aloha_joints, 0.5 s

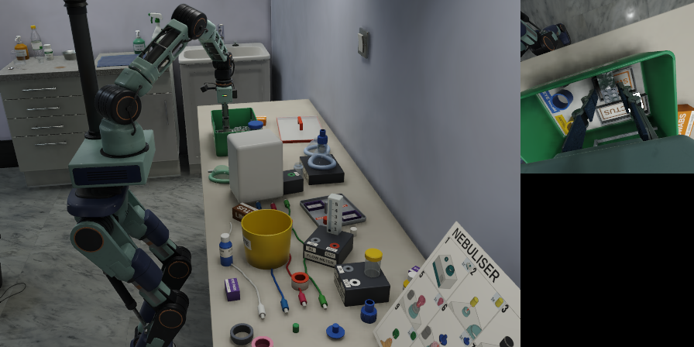R joints -40 51 26 83 -25 52 71, 348 481 51, 0 0 -100, -3 100 0, 47. Torso joints 347. Base. Camera 362 -1514 793, 6 90 -43, 100 -7 -2
[-0.697, 0.890, 0.447, 1.451, -0.436, 0.899, 1.237, 0.34, 0.347, 0.000, 0.000, 0.000]

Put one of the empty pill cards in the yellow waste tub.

[-0.708, 0.900, 0.437, 1.448, -0.443, 0.893, 1.245, 0.24, 0.347, 0.000, 0.000, 0.000]
